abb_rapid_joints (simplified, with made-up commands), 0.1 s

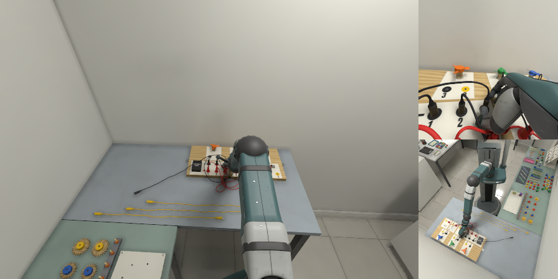R joints 23 69 80 -19 42, 731 -244 33, 45 25 -86, 57 -82 6, 12, tips 19 27 108, 17 66 107, 6 44 74. Torso joints 710. Base. Camera 20 142 872, 72 -29 -63, -37 -93 0
MoveAbsJ [22.7,68.6,80.5,-18.8,42.2], v10, fine, tool0;
g_MoveTo 12.3;
Set_thumb [19.2,27.5,108.2];
Set_index [17.4,66.1,107.4];
Set_middle [6.4,43.5,73.6];
Set_torso [709.8];
Set_base [0.0,0.0,0.0];

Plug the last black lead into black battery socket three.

MoveAbsJ [22.2,67.6,76.9,-9.2,29.6], v400, fine, tool0;
g_MoveTo 15.0;
Set_thumb [13.7,24.4,106.4];
Set_index [17.1,65.7,107.5];
Set_middle [6.3,43.7,73.8];
Set_base [-0.1,0.0,0.0];
